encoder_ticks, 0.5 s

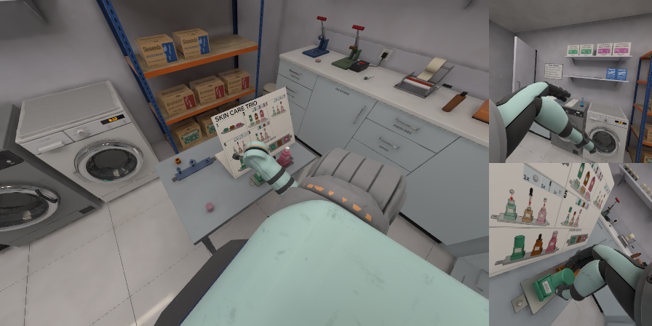R joints -12 18 8 128 32 -133 115, 273 -431 97, 0 -2 -100, 20 -98 2, 34, tips 12 16 104, 20 63 105, 5 63 105. L joints -45 55 69 130 118 -44 49, 285 454 470, 65 -61 -46, -76 -51 -40, 81, tips 13 10 103, 18 -89 104, 3 -89 105. Torso joints 410. Base. Head -49 51. Camera 44 -55 657, 41 -47 -78, -75 -66 1
1913,2255,2138,3505,2415,532,3361,34,12,16,104,20,63,105,5,63,105,1530,2677,2831,3531,3387,1543,2600,81,13,10,103,18,-89,104,3,-89,105,410,0,0,2048,1495,2629

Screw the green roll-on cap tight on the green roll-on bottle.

1676,2689,2120,3512,2570,1286,2756,34,12,16,104,20,63,105,6,63,105,1530,2678,2832,3531,3386,1544,2602,81,13,10,103,18,-89,104,3,-89,105,410,0,0,2048,1496,2629
